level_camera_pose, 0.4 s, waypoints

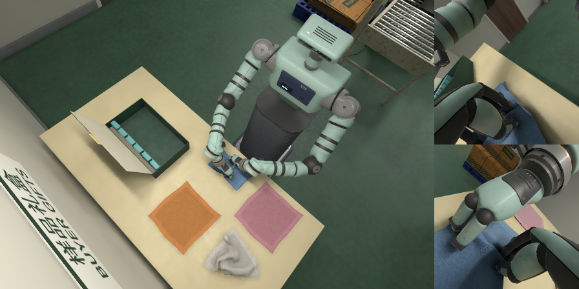R 139 1236 387, 0 100 0, 72 0 -69, 4, tips 15 33 103, 18 50 105, 4 51 105. L 190 1237 441, 0 100 0, 73 0 -69, 4, tips 14 -32 103, 20 -47 105, 4 -49 105. Base. Camera 1257, 7 91 41, 100 -7 0
R535809347500600500572500431004t500500500i500500500m500500500 L547809360500600500573500431004t500500500i500500500m500500500 B500500500

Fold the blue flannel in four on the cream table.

R535805347500600500572500431000t501523489i498483493m500490496 L548805360500600500573500431000t502475488i497515493m500508496
